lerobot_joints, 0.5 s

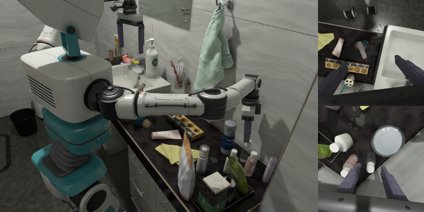R joints 99 59 -105 61 -92 83 -104, 535 -557 148, 4 -17 -99, 96 27 0, 55. L joints 140 16 -111 76 -43 98 -126, 435 74 429, 0 0 -100, 0 100 0, 128. Torso joints 380. Base. Camera -342 -742 778, 67 53 -52, 64 -77 3
{"right_j1.pos": 98.6, "right_j2.pos": 59.1, "right_j3.pos": -105.4, "right_j4.pos": 60.6, "right_j5.pos": -91.9, "right_j6.pos": 83.0, "right_j7.pos": -104.3, "right_grip.pos": 43, "left_j1.pos": 140.0, "left_j2.pos": 15.5, "left_j3.pos": -111.4, "left_j4.pos": 75.8, "left_j5.pos": -42.9, "left_j6.pos": 97.9, "left_j7.pos": -125.7, "left_grip.pos": 100, "t1.pos": 379.6, "forward.pos": 0.0, "left.pos": 0.0, "turn_left.pos": 0.0}

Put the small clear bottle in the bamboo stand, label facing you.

{"right_j1.pos": 95.5, "right_j2.pos": 58.9, "right_j3.pos": -105.5, "right_j4.pos": 59.6, "right_j5.pos": -91.7, "right_j6.pos": 79.7, "right_j7.pos": -104.6, "right_grip.pos": 43, "left_j1.pos": 140.0, "left_j2.pos": 15.5, "left_j3.pos": -111.4, "left_j4.pos": 75.8, "left_j5.pos": -42.9, "left_j6.pos": 97.9, "left_j7.pos": -125.7, "left_grip.pos": 100, "t1.pos": 379.6, "forward.pos": -0.2, "left.pos": 0.0, "turn_left.pos": 0.0}
